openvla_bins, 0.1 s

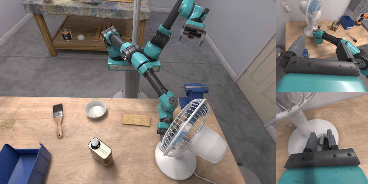R 146 259 733, -4 90 -43, -100 -7 -5, 31. L 271 -269 749, -34 85 -40, -94 -31 14, 94. Camera 767, 8 -66 -75

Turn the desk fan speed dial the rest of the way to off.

128 128 128 129 124 123 64 128 128 128 128 128 128 255
